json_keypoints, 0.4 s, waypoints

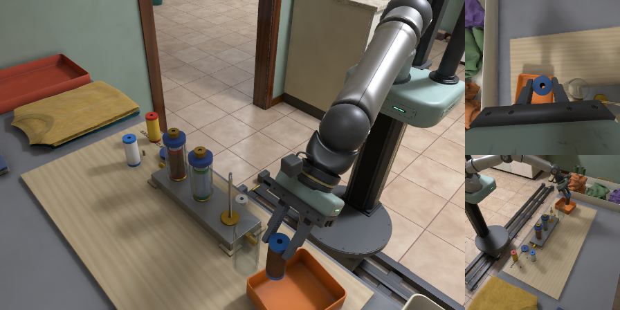R 844 224 178, 57 -2 -82, -3 -100 0, 36. Base. Camera 1178 445 688, -55 -55 -63, -72 69 1
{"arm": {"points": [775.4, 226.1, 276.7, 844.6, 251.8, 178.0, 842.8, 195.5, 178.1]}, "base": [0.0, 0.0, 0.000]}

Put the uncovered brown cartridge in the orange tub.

{"arm": {"points": [778.3, 231.3, 258.8, 847.1, 252.8, 160.1, 845.7, 205.9, 160.0]}}
